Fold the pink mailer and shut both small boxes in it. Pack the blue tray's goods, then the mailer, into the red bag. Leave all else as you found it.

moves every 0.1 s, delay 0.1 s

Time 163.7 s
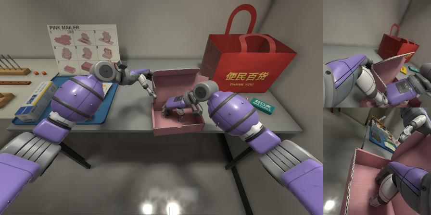C549 R513622340499600501408498540055t514508625i521578626m505577627r487577621e578581272 L497588354574564478472499404085t515504624i521404626m504403625r487403622e420577277 E500549

Rt500507500m500501500
Rt501510500m499501499
R501501499t501511500 Lt500500501
R504491495t501510499m499500499 L495501498
R508477489499499499500t501508499 L489501496
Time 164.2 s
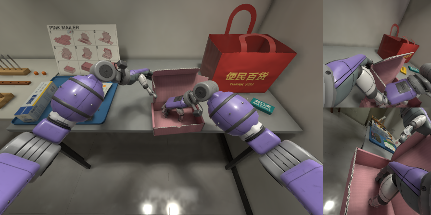C549 R513622340499600501408498540051t515512625i521577626m504578626r487577621e578581272 L497588354574564478472499404084t515503624i521404626m504403625r487403622e420577277 E500549

R512463486t500502500 L483500494501500500500
R515456488499499500500t500499500 L476501493t500500499
R527464494 L467501491
R542478501499500500500 L459501490
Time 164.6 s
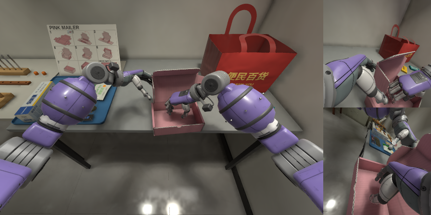C549 R518608335499600501408499539044t515518624i521577626m504577625r487577621e585577271 L490588351574564479473500404084t515503625i521404626m504403625r487403622e415577273 E500549

R548488506497503502500 L472501482502504503500
R545491510495507506500 L493503473505508508500
R537492511494511508500 L505504467507510512500
R527493511493513509500 L508503466508510512500
